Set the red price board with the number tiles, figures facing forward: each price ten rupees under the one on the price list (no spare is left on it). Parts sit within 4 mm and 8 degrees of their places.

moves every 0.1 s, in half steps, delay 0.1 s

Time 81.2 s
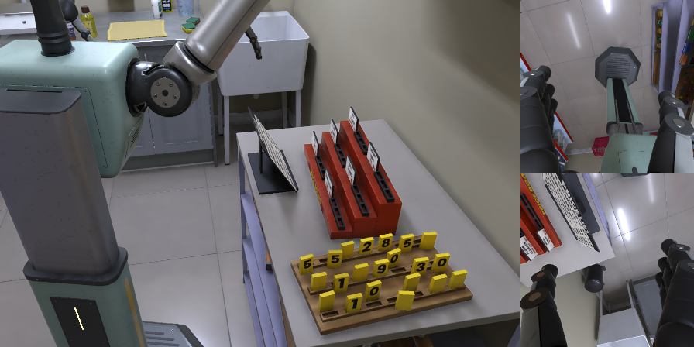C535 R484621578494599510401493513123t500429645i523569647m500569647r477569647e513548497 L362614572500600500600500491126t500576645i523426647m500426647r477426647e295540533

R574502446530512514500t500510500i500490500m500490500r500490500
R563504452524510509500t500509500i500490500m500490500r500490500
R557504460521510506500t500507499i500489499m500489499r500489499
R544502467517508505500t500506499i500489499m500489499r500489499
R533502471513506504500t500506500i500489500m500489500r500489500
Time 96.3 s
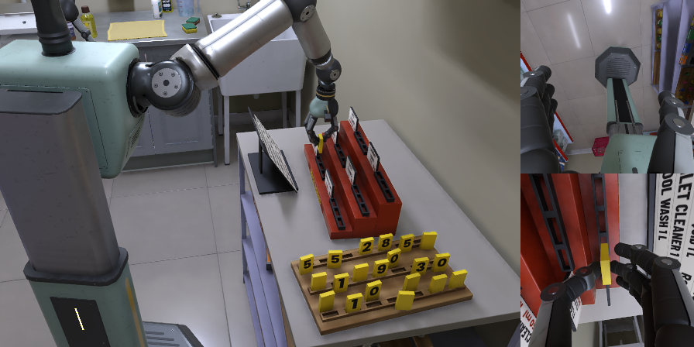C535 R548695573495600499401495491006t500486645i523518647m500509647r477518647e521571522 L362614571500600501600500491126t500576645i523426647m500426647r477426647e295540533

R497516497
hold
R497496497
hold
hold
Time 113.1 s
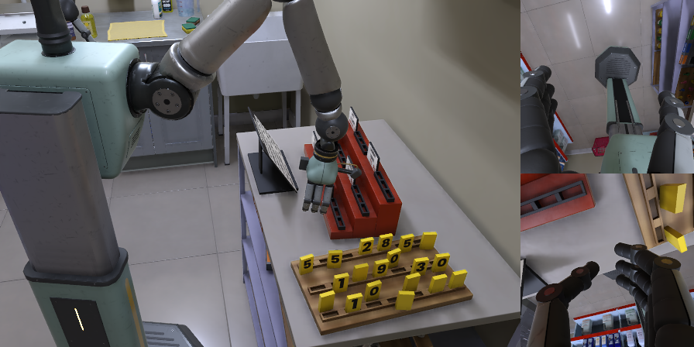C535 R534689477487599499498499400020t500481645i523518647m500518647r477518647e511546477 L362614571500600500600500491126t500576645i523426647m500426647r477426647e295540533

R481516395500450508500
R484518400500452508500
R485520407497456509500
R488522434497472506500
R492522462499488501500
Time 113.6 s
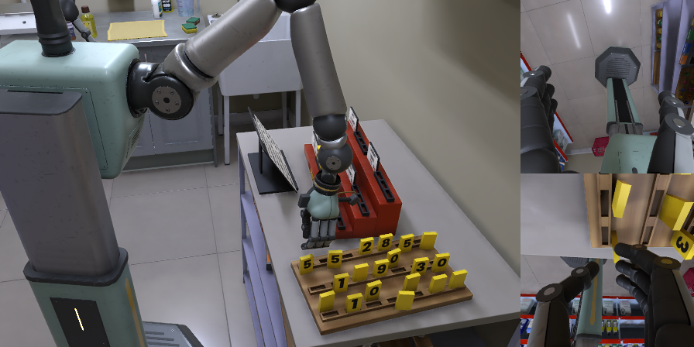C535 R530694452481598492537500407020t500481645i523518647m500518647r477518647e518553478 L362614571500600500600500491126t500576645i523426647m500426647r477426647e295540533

R494514483500496500500
hold
hold
hold
hold
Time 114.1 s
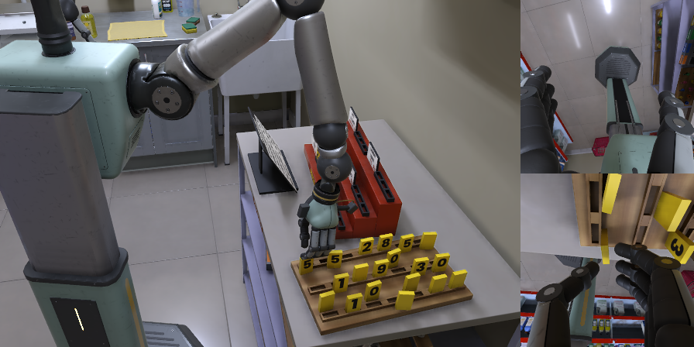C535 R530696451481598492539500408020t500481645i523518647m500518647r477518647e519555478 L362614571500600500600500491126t500576645i523426647m500426647r477426647e295540533

R497518500
R494538500501500499500
R494542500
R499534499
R499520499
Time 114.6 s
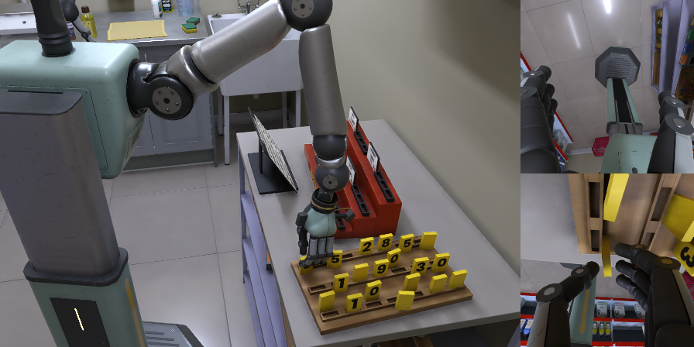C535 R529705451481598493538500408020t500481645i523518647m500518647r477518647e524561476 L362614571500600500600500491126t500576645i523426647m500426647r477426647e295540533

hold
hold
hold
Rt500505500m500492500
Rm500490500
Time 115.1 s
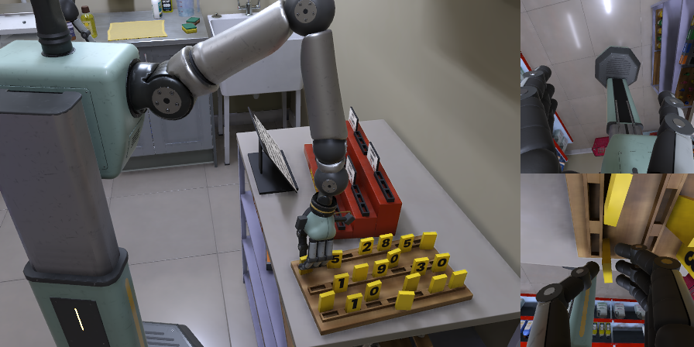C535 R529705451481598493538500408018t500481645i523518647m500517647r477518647e524562476 L362614571500600500600500491126t500576645i523426647m500426647r477426647e295540533

Rt500504500
hold
Rm500496499
Rt500502500m500495499
Rt500503500m500493498
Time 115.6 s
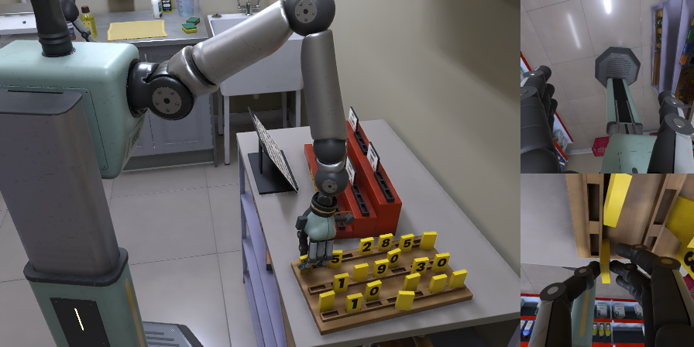C535 R529705451481598493538500408008t500484645i523518647m500509647r477518647e524562476 L362614571500600500600500491126t500576645i523426647m500426647r477426647e295540533

Rt500504499m500492497
Rt500505499
Rt500506498m500492496
hold
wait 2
R499480499
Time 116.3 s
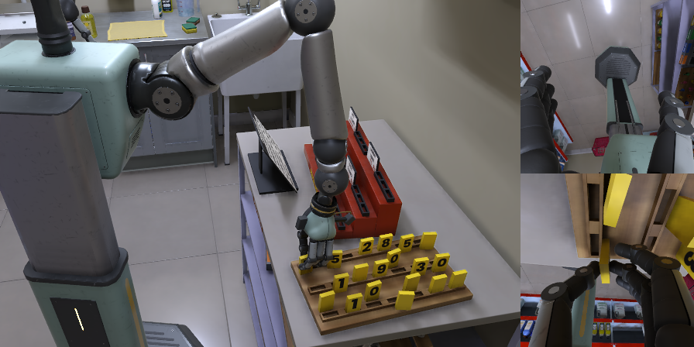C535 R529705451481598493538500408006t500485646i523518647m500509647r477518647e524562476 L362614571500600500600500491126t500576645i523426647m500426647r477426647e295540533

R499458501500502500500
R499432510500516500500
R502416524500534500500
R509414546500544500500
R512428569500548500500
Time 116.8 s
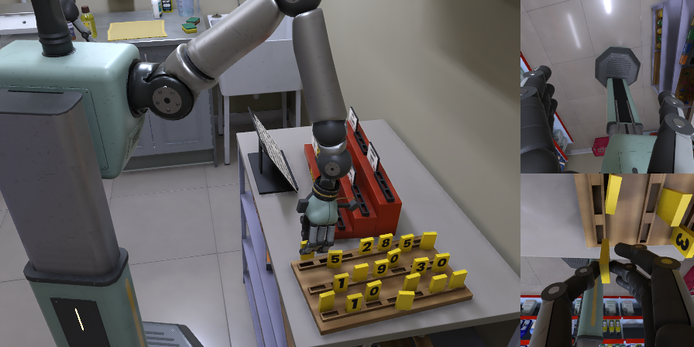C535 R530690455481598495522500403006t500485646i523518647m500509647r477518647e513547478 L362614571500600500600500491126t500576645i523426647m500426647r477426647e295540533

R517456587500550500500
R519476600500552500500
R521488601501552501500
R522494603501550501500
R521496604500550500500
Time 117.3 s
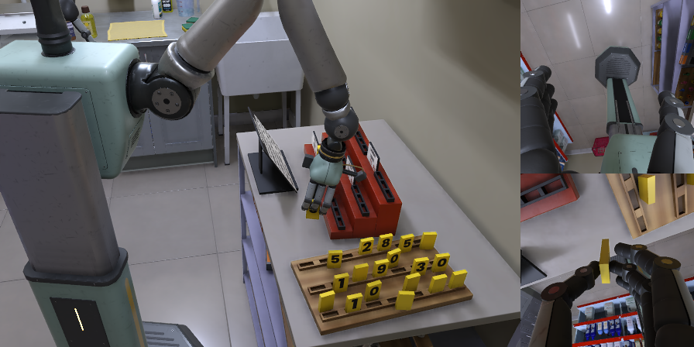C535 R536681481480598504475499403006t500485646i523518647m500509647r477518647e508543476 L362614571500600500600500491126t500576645i523426647m500426647r477426647e295540533

R518494604500552500500
R518494604501552499500
R519496603501550499500
R518496604501550501500
R519496605501552501500
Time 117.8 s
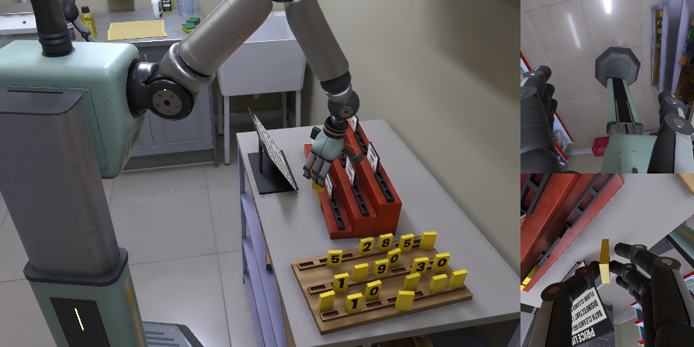C535 R542680510484598513434499425006t500485646i523518647m500509647r477518647e512547475 L362614571500600500600500491126t500576645i523426647m500426647r477426647e295540533

R519496605500552500500
R519498603500550500500
R519506600501550499500
R516518597501550499500
R514538582500548500500
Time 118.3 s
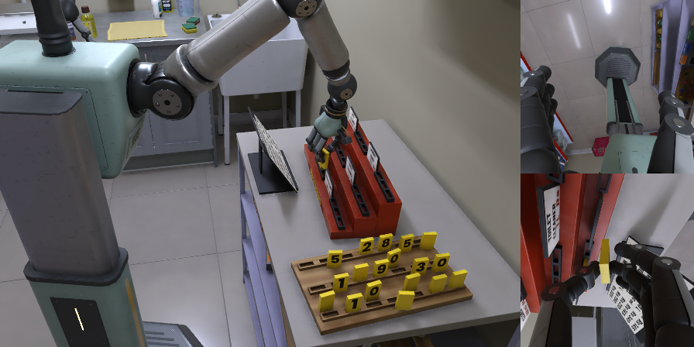C535 R548681540491598519406498465006t500485646i523518647m500509647r477518647e522558481 L362614571500600501600500491126t500576645i523426647m500426647r477426647e295540533

R509556561501544501500e540562537
R504554534503528500500e529550527
R502538510501512499500e519534512
R497518500
hold
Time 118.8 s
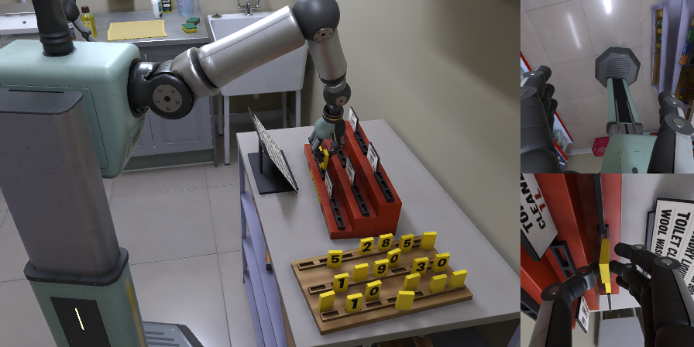C535 R550694551495598521400497492006t500485646i523518647m500509647r477518647e529569486 L362614571500600500600500491126t500576645i523426647m500426647r477426647e295540533

hold
hold
hold
R498504496500500497500
R498508496501500496500
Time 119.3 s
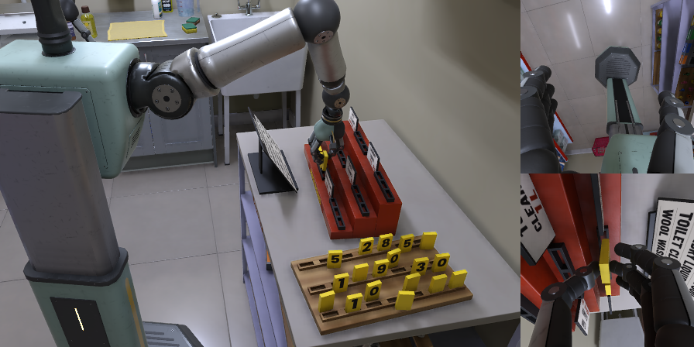C535 R550694551496598521400498492006t500485646i523518647m500509647r477518647e529569486 L362614571500600500600500491126t500576645i523426647m500426647r477426647e295540533

R497508497501498496500
R497506497500498494500
R497506497500500494500
R497506497501500496500
R497506497
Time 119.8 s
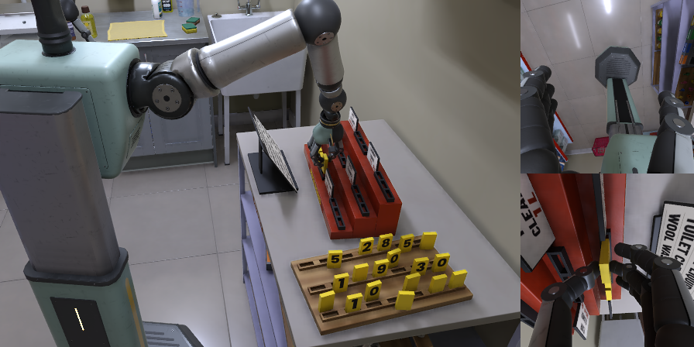C535 R550697551500598521400502491006t500485646i523518647m500509647r477518647e529571487 L362614571500600500600500491126t500576645i523426647m500426647r477426647e295540533

R500506497500500497500
R499508499
R497508497
R497508497
R499508499
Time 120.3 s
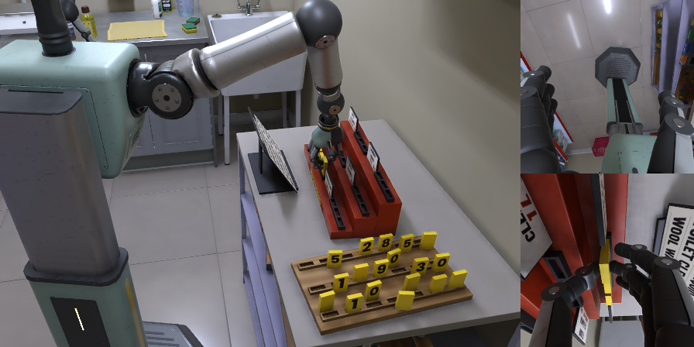C535 R550700551502598521400504491006t500485646i523518647m500509647r477518647e530573487 L362614571500600500600500491126t500576645i523426647m500426647r477426647e295540533

R499506499
R497506497
R497506497
R497506497
R499504499
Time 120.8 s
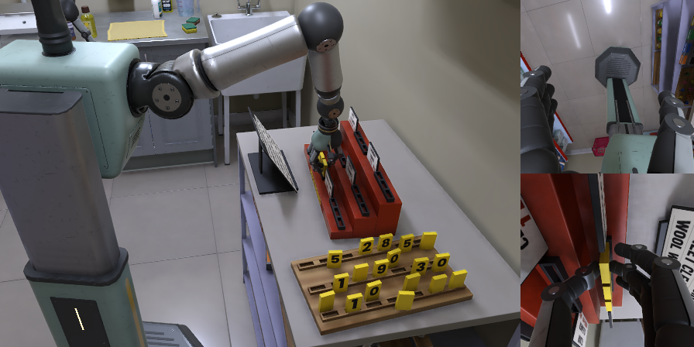C535 R550702551502598521400504491006t500485645i523518647m500509647r477518647e531575488 L362614571500600500600500491126t500576645i523426647m500426647r477426647e295540533

hold
R497496497
hold
hold
hold
